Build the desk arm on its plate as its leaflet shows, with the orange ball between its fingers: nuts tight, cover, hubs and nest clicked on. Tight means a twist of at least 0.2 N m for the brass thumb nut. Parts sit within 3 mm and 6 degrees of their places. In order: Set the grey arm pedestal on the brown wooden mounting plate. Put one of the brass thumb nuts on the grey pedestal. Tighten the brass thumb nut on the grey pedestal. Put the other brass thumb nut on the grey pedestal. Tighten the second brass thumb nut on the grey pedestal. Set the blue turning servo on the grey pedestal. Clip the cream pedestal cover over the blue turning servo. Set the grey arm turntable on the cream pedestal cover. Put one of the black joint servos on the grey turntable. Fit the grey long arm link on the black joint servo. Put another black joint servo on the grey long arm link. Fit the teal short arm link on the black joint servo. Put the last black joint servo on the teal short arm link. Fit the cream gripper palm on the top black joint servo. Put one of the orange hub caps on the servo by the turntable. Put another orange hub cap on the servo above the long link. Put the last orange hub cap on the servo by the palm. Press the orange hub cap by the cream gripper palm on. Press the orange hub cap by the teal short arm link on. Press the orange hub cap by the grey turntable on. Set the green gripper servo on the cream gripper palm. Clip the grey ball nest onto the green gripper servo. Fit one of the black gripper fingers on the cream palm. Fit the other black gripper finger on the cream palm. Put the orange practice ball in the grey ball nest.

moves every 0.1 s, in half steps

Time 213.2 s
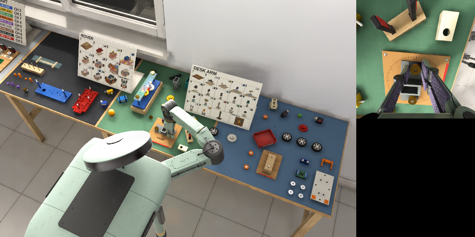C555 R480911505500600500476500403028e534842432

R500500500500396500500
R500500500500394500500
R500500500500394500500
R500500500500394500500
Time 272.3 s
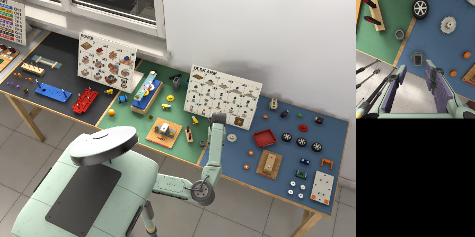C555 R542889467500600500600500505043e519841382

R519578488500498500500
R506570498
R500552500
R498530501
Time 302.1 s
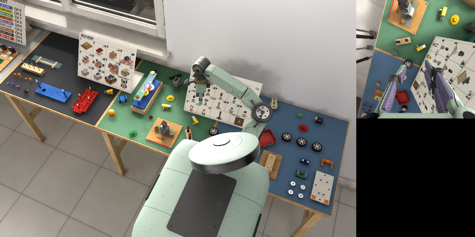C555 R524851523500600500506500600044e590812466

R585454520500552500500
R572462517499546498500
R550474511499532498500e509498490
R527486508499518498500e506506499
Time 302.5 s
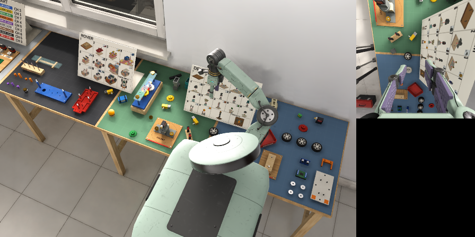C555 R540842526500600500538500592044e594809460

hold
hold
hold
R500500500
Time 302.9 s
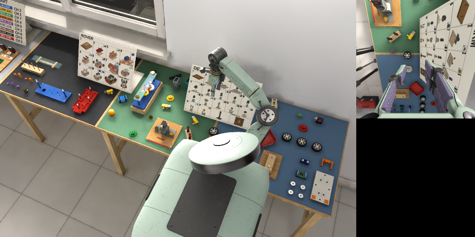C555 R541842527500600499540500591044e594810460

hold
B500501500
B500503500
B500506500
B500509500
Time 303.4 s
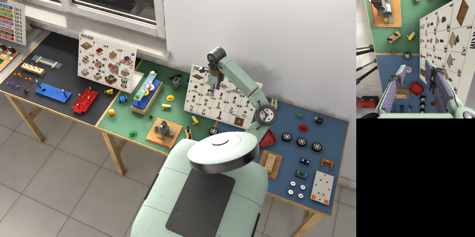C555 R539842528500600499540500592044e593810461

B500513500
B500516500
B500519500
B500521500
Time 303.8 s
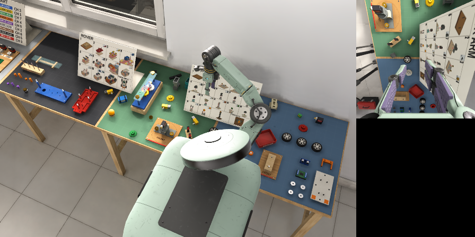C555 R532842531500600499540500592044e587810464

B500524500
B500527500
B500530500
B500532500
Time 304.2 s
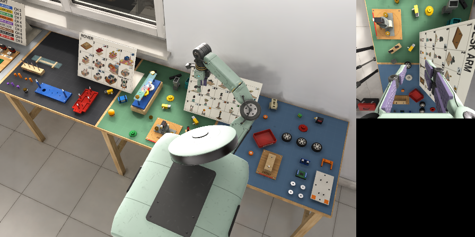C555 R521842536500600499540500592044e576810468

B500534500
B500536500
B500538500
B500540500
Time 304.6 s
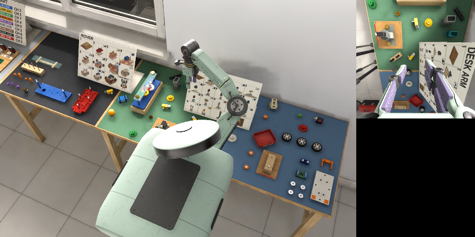C555 R507842542500600499540500592044e562810475

B500541501
B500543501
B500543500
B500544500
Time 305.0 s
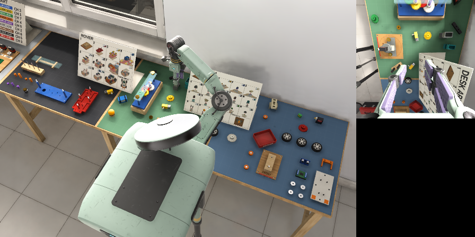C555 R489842550501600499540500592044e545810482

B500545500
B500546500
B500545500
B500544500
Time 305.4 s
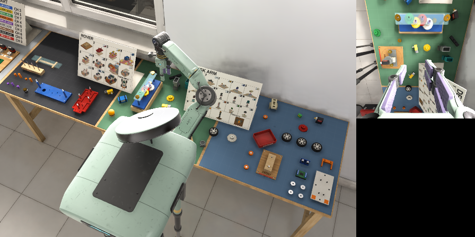C555 R471842558500600499540500592044e527810490

B500544500
B500544500
B500543500
B500542500
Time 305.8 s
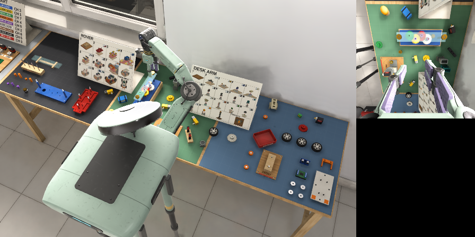C555 R454842566501600499540500592044e509810498

B500540500
B500538500
B500537500
B500535500
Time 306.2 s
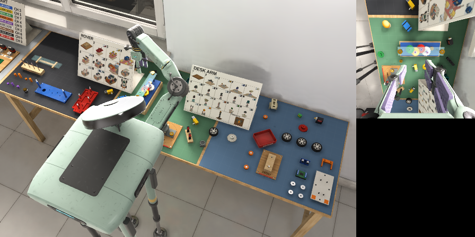C555 R438842573501600499540500592044e493810505

B500533500
B500531501
B500529500
B501526500
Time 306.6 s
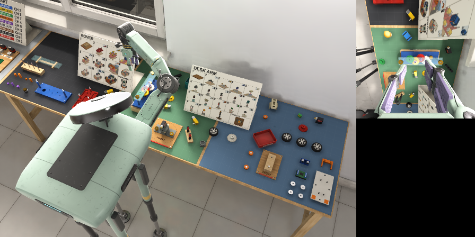C555 R426842578501600499540500592044e481810511

B501523500
B500520500
B499517500
B500514500
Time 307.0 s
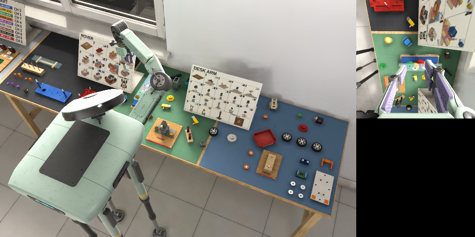C555 R418842581501600499540500592044e472810515

B500512500
B500509500
B500505500
hold
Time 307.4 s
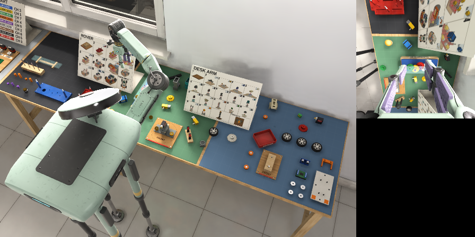C555 R415842583501600499540500592044e469810516

hold
hold
hold
R524510505500516500500
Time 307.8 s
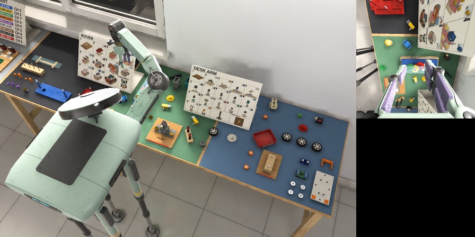C555 R416842583501600499541500591044e469810516

R551520513500532500500
R574528516500544500500
R587530520500552500500
R589532521500556500500
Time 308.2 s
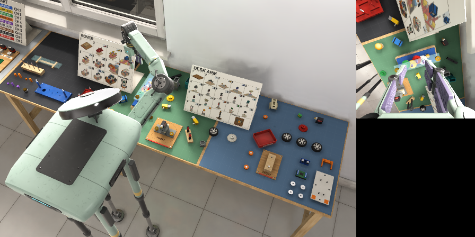C555 R433848587500600499570501571044e474811512

R592534522500558500500
R589534521502556499500
R589534521502556499500
R591534520500556500500
